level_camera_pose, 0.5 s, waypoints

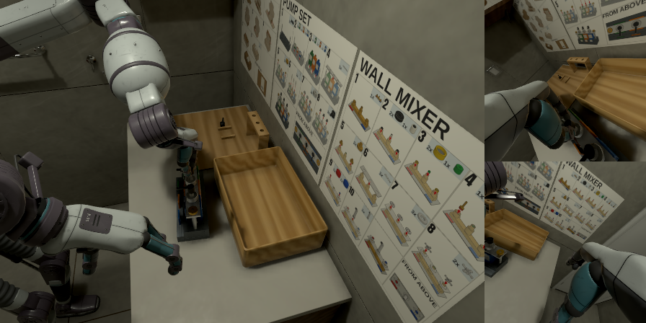R -183 502 264, 1 100 0, 99 -1 12, 119, tips 21 -14 152, 30 130 154, 6 130 154. L -147 631 639, -2 100 -2, -18 -3 -98, 6, tips 27 -38 153, 30 -73 155, 9 -56 79. Camera 1711, 2 69 72, 100 -2 0
R454625316501600500599499512119t500500500i500500500m500500500 L463658410498600498482497402006t500500500i500500500m500500500

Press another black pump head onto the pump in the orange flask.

L463658410503600498480498402000t503473491i499527488
